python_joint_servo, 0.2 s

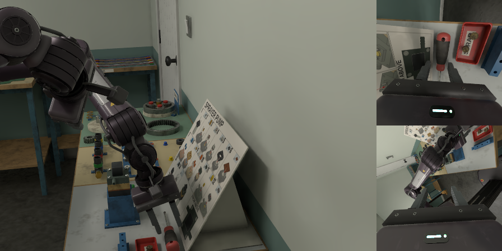R joints 145 77 -120 111 -58 60 -10, 424 -196 401, 0 82 -57, -28 -55 -79, 60. L joints 96 -9 -123 62 -59 5 78, 584 -59 41, 28 2 -96, -96 -5 -28, 44. Torso joints 728. Base. Camera 548 -1034 646, 9 94 -33, 99 -11 -3
right.servo_j([2.532, 1.347, -2.090, 1.943, -1.018, 1.048, -0.179])
right.gripper.move(0.060)
left.servo_j([1.683, -0.154, -2.140, 1.084, -1.026, 0.086, 1.367])
left.gripper.move(0.044)
torso.move(0.728)
base.move(0.000, 0.000, 0.000)

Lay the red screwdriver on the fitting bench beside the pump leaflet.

right.servo_j([2.533, 1.348, -2.090, 1.945, -1.019, 1.048, -0.179])
left.servo_j([1.770, -0.118, -2.075, 1.158, -1.098, 0.111, 1.379])
